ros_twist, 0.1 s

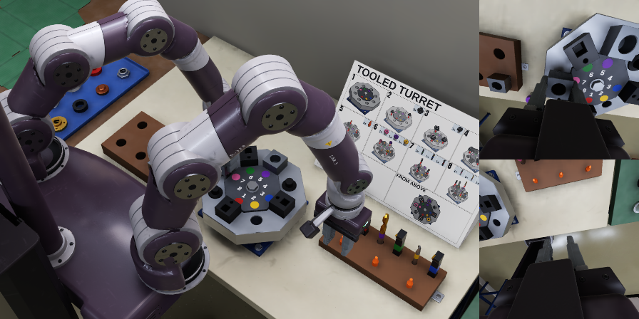R 332 -365 258, -1 0 -100, 1 -100 0, 31. L 426 23 130, 0 0 -100, 1 -100 0, 44. Base. Camera -291 -690 1362, 47 43 -77, 64 -77 -4

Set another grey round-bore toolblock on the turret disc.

right_twist: {linear: {x: 0.000, y: 0.000, z: 0.000}, angular: {x: 0.00, y: 0.00, z: 0.00}}
right_gripper: {position: 0.031}
left_twist: {linear: {x: 0.000, y: 0.000, z: -0.023}, angular: {x: 0.00, y: 0.00, z: 0.00}}
left_gripper: {position: 0.032}
cmd_vel: {linear: {x: 0.000, y: 0.000}, angular: {z: 0.00}}
